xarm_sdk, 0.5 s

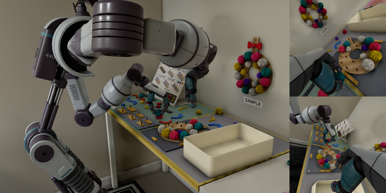R 440 -381 260, 0 0 -100, 50 86 0, 49, tips 21 23 153, 33 93 154, 9 93 154. L 479 -12 95, 0 1 -100, -91 42 1, 23, tips 22 -37 153, 34 -80 154, 9 -81 154. Base. Camera -213 -1273 620, 42 86 -29, 89 -45 -5
right.set_servo_cartesian([439.8, -380.6, 259.7, -180.0, -0.3, 149.8])
right.set_gripper_position(353)
right.move_thumb(21.3, 23.3, 152.8)
right.move_index(33.2, 93.1, 154.2)
right.move_middle(8.8, 93.1, 154.4)
left.set_servo_cartesian([479.5, -11.8, 94.8, 179.5, 0.7, -115.0])
left.set_gripper_position(165)
left.move_thumb(21.8, -37.0, 152.9)
left.move_index(33.9, -79.8, 154.3)
left.move_middle(8.5, -80.9, 154.0)
base.move(0.0, 0.0, 0.0)

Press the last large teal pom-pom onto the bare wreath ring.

right.set_servo_cartesian([439.9, -380.6, 259.6, -180.1, -0.3, 149.8])
right.set_gripper_position(351)
right.move_thumb(21.8, 23.7, 152.8)
right.move_index(33.2, 92.4, 154.2)
right.move_middle(8.8, 92.3, 154.4)
left.set_servo_cartesian([468.8, -84.1, 69.6, 179.7, 0.4, -119.6])
left.set_gripper_position(61)
left.move_thumb(22.8, -58.0, 145.9)
left.move_index(31.9, -69.8, 151.3)
left.move_middle(8.5, -70.9, 150.0)
base.move(0.2, 0.1, 0.0)
